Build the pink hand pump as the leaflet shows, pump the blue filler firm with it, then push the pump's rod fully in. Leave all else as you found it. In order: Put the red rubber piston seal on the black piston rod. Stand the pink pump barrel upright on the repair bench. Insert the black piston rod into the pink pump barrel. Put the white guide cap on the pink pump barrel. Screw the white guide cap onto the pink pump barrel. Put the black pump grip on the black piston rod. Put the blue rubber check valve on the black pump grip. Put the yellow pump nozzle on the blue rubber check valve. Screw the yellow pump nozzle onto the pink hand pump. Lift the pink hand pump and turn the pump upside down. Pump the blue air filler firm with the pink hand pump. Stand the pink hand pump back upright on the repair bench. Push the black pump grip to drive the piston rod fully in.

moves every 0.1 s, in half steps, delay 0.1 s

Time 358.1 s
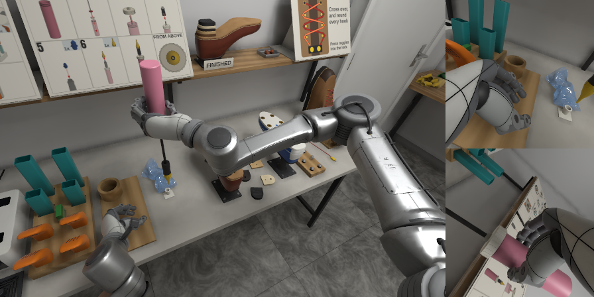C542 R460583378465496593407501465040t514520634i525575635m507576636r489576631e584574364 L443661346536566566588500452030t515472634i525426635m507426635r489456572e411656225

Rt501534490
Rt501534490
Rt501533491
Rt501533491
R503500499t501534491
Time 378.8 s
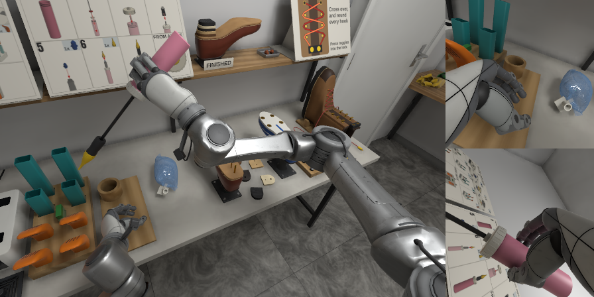C542 R460561378459502591441423475040t514520634i525575635m507576635r489577631e577599365 L443661346536566566588500452030t515472634i525426635m507426635r489456572e411656225

R512514488472486560500t497533490e468598474
R515520487470486559500t497533490e466594469
R516524485468486558500t497534490e468592465
R517532482467484557500t497534490e470592460
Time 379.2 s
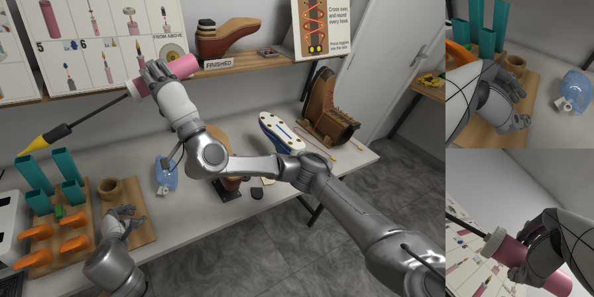C542 R462565376449502586480403491040t514520634i525575635m507576635r489577631e571618360 L443661346536566566588500452030t515472634i525426635m507426635r489456572e411656225

R520546481463484556500t497534490e477592454
R523558480460482552500t497534490e484592449
R524570476459480549500t497534490e493594444
R527576475457478549500t497534490e499594440
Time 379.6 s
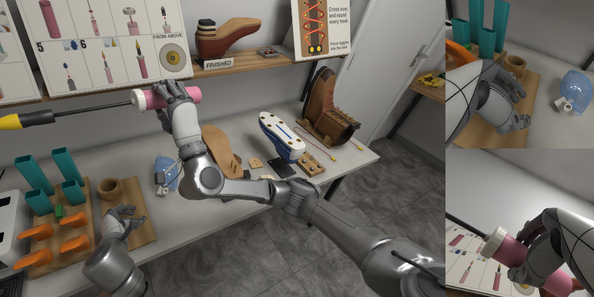C542 R465575372437503578517403518040t514520634i525575635m507576635r489577631e567637351 L443661346536566566588500452030t515472634i525426635m507426635r489456572e411655225

R526580477456478548500t497534490e505590436
R526580477456478548500t497534490e508586431
R526584477455480545500t497534490e512582426
R526590477454482542500t497534490e516578424
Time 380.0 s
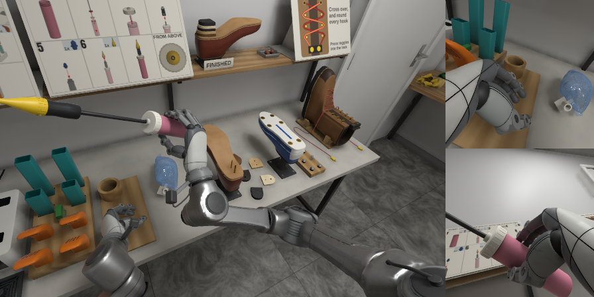C542 R470592367424502565541424550040t514520634i525575635m507576635r489577631e568655338 L443661346536566566588500452030t515472634i525426635m507426635r489456572e411656225

R525594479451484539500t497534490e519572421
R525600481448484535500t497534490e524566421
R523602480450484532500t497534490e537546444
R523604480451486530500t497534490e544538452
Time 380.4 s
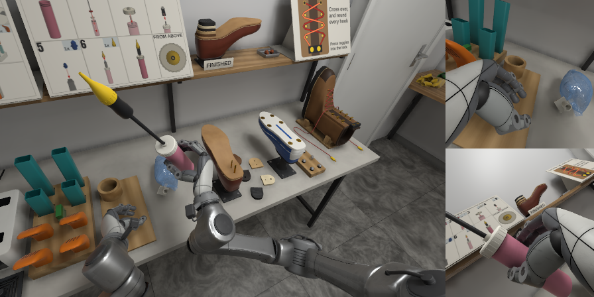C542 R474612362416502555549460577040t514520634i525575635m507576635r489577631e573671322 L443661346536566566588500452030t515472634i525426635m507426635r489456572e411656225

R523602484454488527500t497534491e543538445
R518594486461490522500t497533491e538536443
R512584488472492513500t497533490e533530447
R508570493483494508500t497534490e525526450
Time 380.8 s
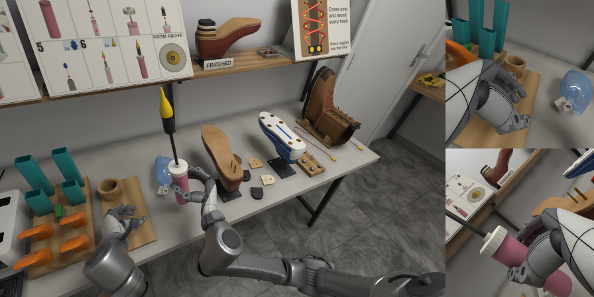C542 R478633359411501546546494588040t514520634i525575635m507576635r489577631e582679311 L443661346536566566588500452030t515472634i525426635m507426635r489456572e411656225

R505556498t497534490e520518463
R503540499t497533491e516508481
R503526499t497533491e510502493
R503514499t497534490e505502498
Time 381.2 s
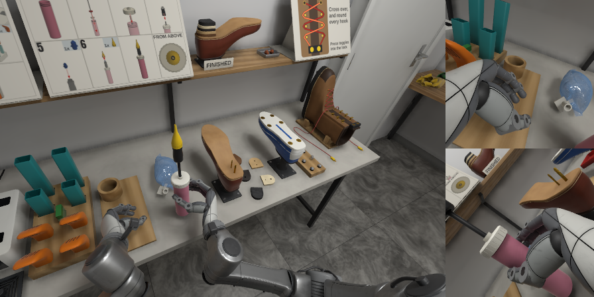C542 R478644358411502545545499589040t514520634i525575635m507576635r489577631e587683303 L443661346536566566588500452030t515472634i525426635m507426635r489456572e411656225

R503504499t497534490e502500501
Rt497534490e499498502
Rt497533491
Rt497533491
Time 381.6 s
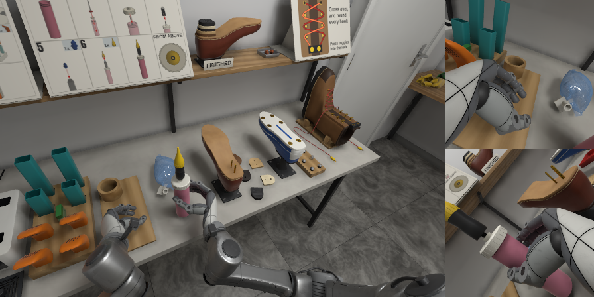C542 R478645358411502545545499589040t514520634i525575635m507576635r489577631e588683302 L443661346536566566588500452030t515472634i525426635m507426635r489456572e411656225

Rt497534490 L504494500499502502500t499504500i500497500m500496500
R503500499t497534490 L508484502499508502500t499506500i500494500m500494500
R503504499t497534490 L515468507499516502500
R503508499497500501500t497533490 L521448512499526502500
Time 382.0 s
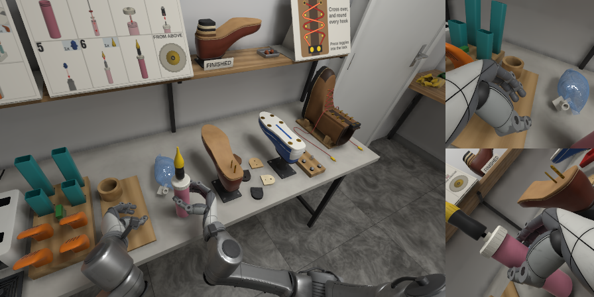C542 R478646358411502545545499589040t514520634i525575635m507576635r489577631e588683302 L444660346538567564586500449038t514476634i526422635m507422635r489456572e410654225

R503510499t497533490 L531428519499538502500
R502510501t497534490 L536412521497546501500
R502508501t497534491 L542400524497552501500e444388544
R504504500t497533491 L545394526498556504500e449376549
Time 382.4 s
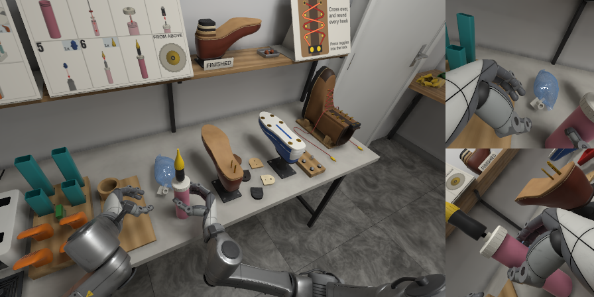C542 R478648358411502545545500589040t514520634i525575635m507576635r489577631e588683301 L451645350553568551569500427041t514478634i526420635m507420635r489456572e403642231

Rt497533490 L545396526498556504500e460374552
Rt497534490r499496500 L545394526496556503500
Rt497534490m500491498 L543400527497552501500
Rt497533490 L538410522499544502500
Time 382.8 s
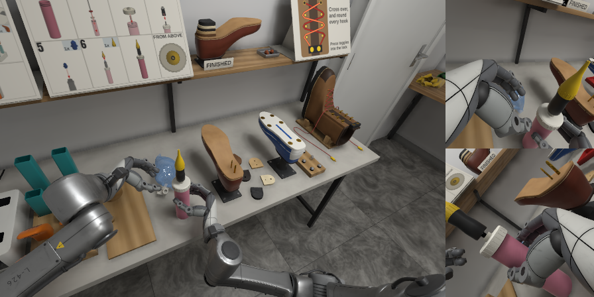C542 R478648358411502545545500589040t514520634i525575635m507576635r488577632e588683301 L461624355567570525535500406041t514478634i526420635m507420635r489456572e394617241

Rt497533491r500495499 L532430517499534502500
Rt497533490 L522452510499524502500
Rt497534490 L515472507500514500500
Rt497534490 L508486502500506500500
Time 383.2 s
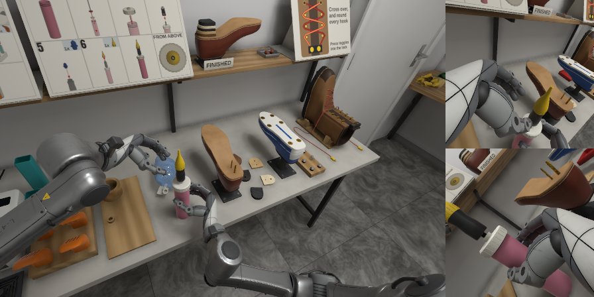C542 R478648358411502545545500589040t514520634i525575635m507576636r488576632e588683301 L466612357570571509514499401041t514478634i526420635m507420635r489456572e394603251

Rt497534490
Rt497533490
Rt497533490
Rt497533490 L503500499
Rt497533490m499491497 L506502501
Rt497533490 L513508500502500501500
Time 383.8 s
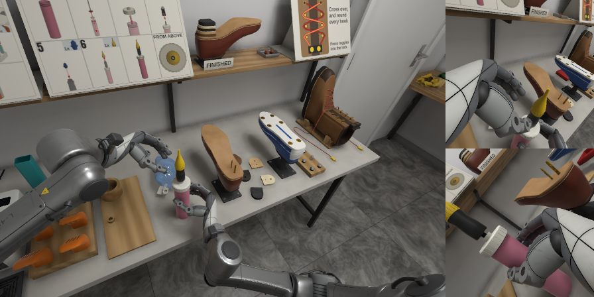C542 R478648358411502545545500589040t514520634i525575635m507576636r488577632e588683301 L467611357570571508513499401041t514478634i526420635m507420635r489456572e394602252

Rt497533490 L522518501
Rt497533490 L528524502
Rt497533490 L532528502
Rt497533490 L532526502502500501500
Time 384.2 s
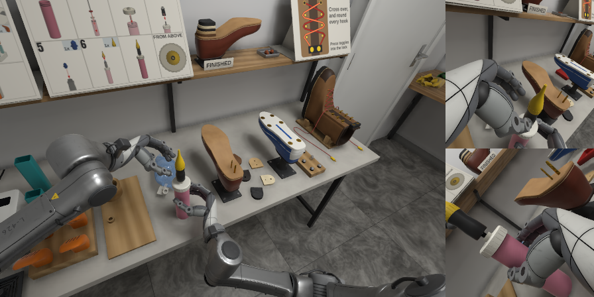C542 R478648358411502545545500589040t514520634i525575635m507576636r488576632e588683301 L470615358570571509512500401041t514478634i526420635m507420635r489456572e395604253

Rt497533490 L528522502
Rt497533490 L521516503
Rt497533490 L511510501
Rt497533490 L507506499
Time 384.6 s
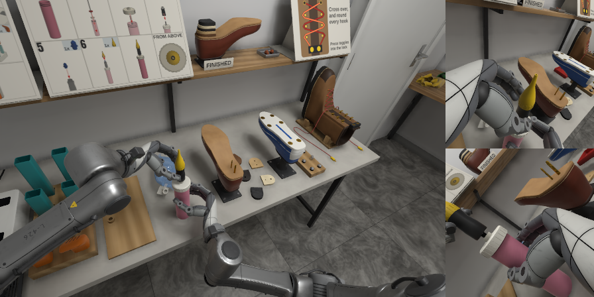C542 R478648358411502545545500589040t514520634i525575635m507576636r488576632e588683301 L476620359570571509512501401041t514478634i526420635m507420635r489456572e397609256

Rt497533490
Rt497533490
Rt497533490 Lt500498500m500501500
Rt496533490 Lt501495500i500504500m500505500
Rt496533490 Lt501495500
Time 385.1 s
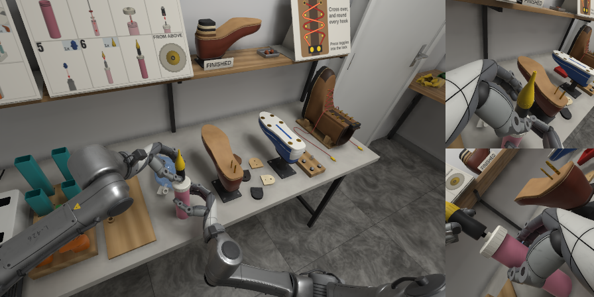C542 R478648358411502545545500589040t514520634i525575635m507576636r488576632e588683301 L476621358570571509512501401040t514477634i526420635m507421635r489456572e398610256

Rt496533490 Lt501496500m500505500
Rt496533490 Lt501496500i500504500m500505500
Rt496533490 Lm500505500
Rt496533490 Lt501497500i500504500m500505500
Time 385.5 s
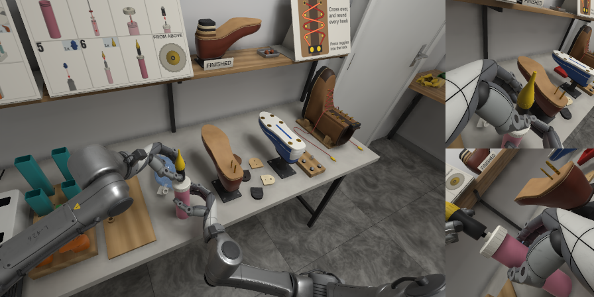C542 R478648358411502545545500589040t514520634i525575635m507576636r488576632e588683301 L476621359570571509512501401029t515472634i526425635m507428635r489456572e398610256

Rt496533490 Lt501497500i500504500m500505500
Rt496533490r501494499 Lt501496500m500505500
Rt496533490 Lt500501500i500504500m500500499
Rt496533490 Li500504500m500499499
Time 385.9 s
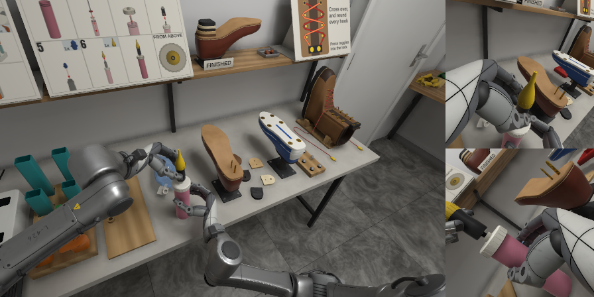C542 R478648358411502545545500589040t514520634i525575635m507576636r489576632e588683301 L476621359570571509512501401023t515470634i526430635m507431636r489456572e398610256

Rt496533490 Li500504500
Rt496533490 Li500504500
Rt496534490 Lt501491498i499502499m500503499r500500499
Rt496534490 Lt502482496i499505498m499507498r500500497
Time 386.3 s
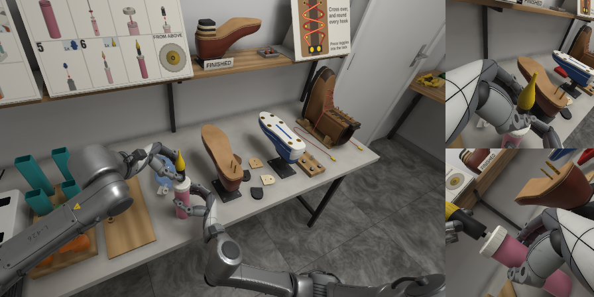C542 R478648358411502545545500589040t514520634i525575635m507576636r489576632e588683301 L476621359570571509512501401024t515472634i526433636m507430635r489456572e398609256

Rt496534490 Lt502482495i499506497m499507497
Rt496533490 Lt501484496i499508498m500507498r500500497
Rt496533490 Lt501486496r500500497
Rt496534490 Lt501486497r500500497
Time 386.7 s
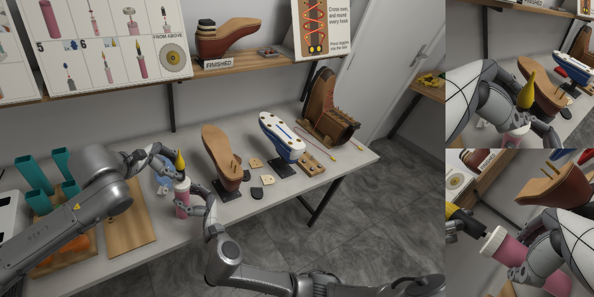C542 R478648358411502545545500589040t514520634i525575635m507576636r489576632e588683301 L476621359570571509512501401020t515468634i526432635m507432635r489456568e398610256

Rt496534490 Lt501486496r500500497
Rt496534490 Lt501485496m499507497r500500497
Rt496533490 Lt501485496r500499497
Rt496533490 Lt501485496r500499497
Rt496533490 L503500499t501485496
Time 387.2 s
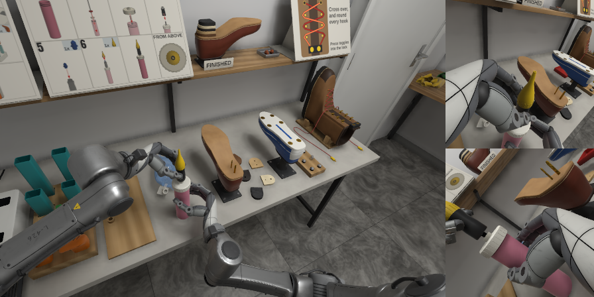C542 R478648358411502545545500589040t514520634i525575635m507576636r489576632e588683301 L476621359570571509512501401020t515469634i526432635m507432635r489455563e397609256

Rt496534490 L503502499t501485496r500499498
Rt496533490 L503504499t500485496
Rt496533490 L503506499t501484495i499509497m500507497r500499499
Rt496533490 L503508499t501482495i498510497m500508497r500499499
Rt496533490 L503510499t501480493i498511496m500509496
Rt496533490 L502498501t501479493m499510496
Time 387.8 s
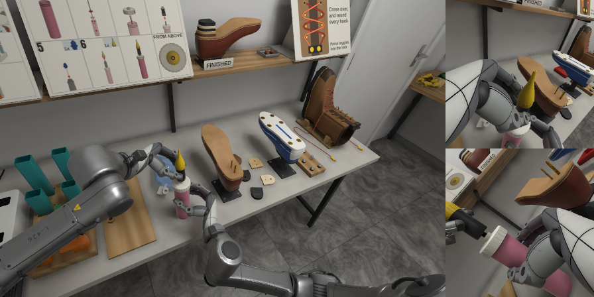C542 R478648358411502545545500589040t514520634i525575635m507576636r489576632e588683301 L476621358570571510512501401020t515468634i526433635m507432634r489454561e398610256

Rt496533490 Lt501479493
Rt496533490 Lt501479493
R503498499t496533490 Lt501479493
Rt496534490 Lt501479493
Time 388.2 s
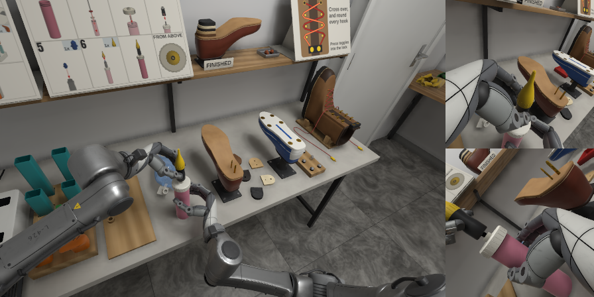C542 R478648358411502545545500589040t514520634i525575635m507576636r489576632e588683301 L476621359570571509512501401019t515468634i526433635m506433634r489454560e398610256

Rt496533490i499483495 Lt501479493i498511496
Rt497519497i499490498m500495499r500497499 Lt500488497i499506498m500505498
Rt500502500i500499500m500499500r500499500 Lt500499500i500501500m500501500
Rt500499500i499501500m500501500r500501500 Lt500501500i500499500m500499500
Ri500501500
Rt500500499i500501500m500501500r500501500 Lt500500499i500499500m500499500
Ri500501500m500501500r500502500 Lt500501500i500499500m500499500
Rt499497500i500505500m500505500r500505500 Lt499504500i500495500m500495500
Rt499495500i500509499m500509499r500509500 Lt499508500i500491500m500489500r500502505
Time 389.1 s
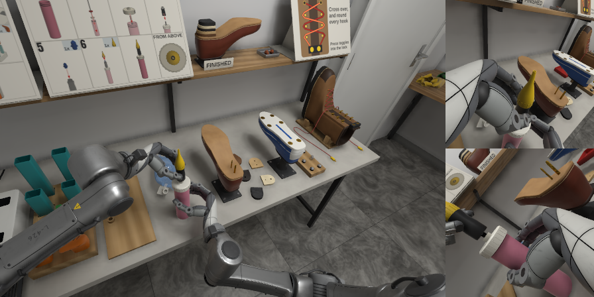C542 R478648359411502545545500589045t513517633i525578636m507578636r489579632e588683301 L476621359570571509512501401024t515471634i526430635m506430635r489454560e398610256

Rt499493501i500511500m500511500r500511499 Lt498509500i500489500m500489500r500503507
Ri500509500m500509500r500509499 Lt499506500m500492501r500502508
Rt500498500 Lr500501506
Rt500501500 Lr500500504
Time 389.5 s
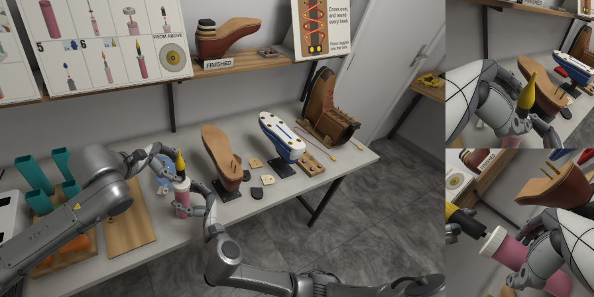C542 R478648359411502545545500589064t512510634i525589635m507590636r489590631e588683301 L476621359570571509512501401045t514480634i526419635m506419635r489456568e398610256

R504498497t500499500i500502500m500502500r500502500 L501496498
R508498497t499497500i500504500m500504500r500504500 L497494496
R515498492 L491486496r500500501
R524496487 L482478496
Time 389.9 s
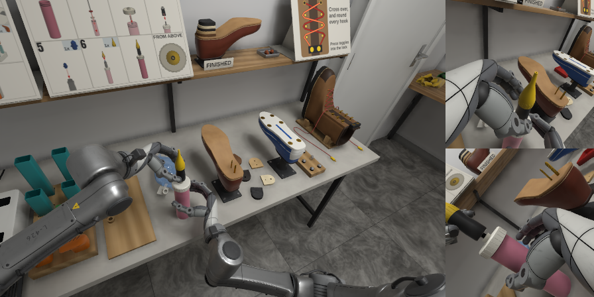C542 R479648358411502545545500589068t512509634i525593635m507593636r489594631e589683301 L475620358570571509512501401046t514480634i526419635m506418635r489456571e397609255

R535494481e521512464 L472470494
R545492479e527514451 L464462492
R555490477e540510461 L455456488
R563488479e552504478 L447454482
